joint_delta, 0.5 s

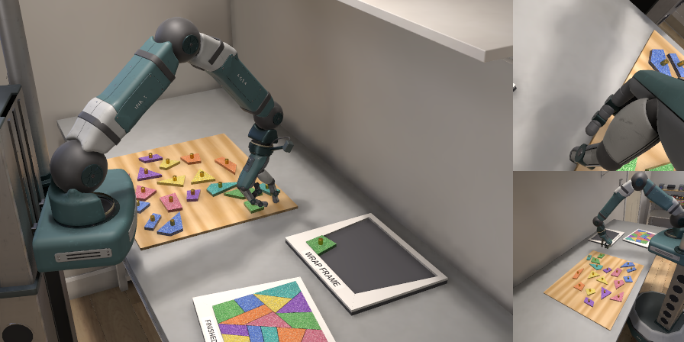R joints -35 47 94 58 -160, 464 252 52, 34 -1 -94, -90 -30 -33, 12, tips 18 14 125, 19 43 118, 5 40 64. Torso joints 628. Base. Camera 302 -1335 985, 8 88 -46, 99 -11 -4

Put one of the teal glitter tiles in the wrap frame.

R327520459519479500t500500500m500500500 B500500500
